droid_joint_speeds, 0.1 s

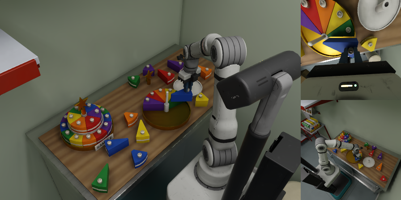R joints 36 10 117 0 52 -26, 405 -248 1047, 0 0 -100, -17 -99 0, 18. Torso joints 511. Base. Camera -180 646 1941, 51 -53 -68, -72 -69 0

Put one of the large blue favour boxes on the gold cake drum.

[0.00, 0.01, 0.04, 0.00, -0.05, 0.01, 0.86, 0.000, 0.000, 0.000, 0.00]
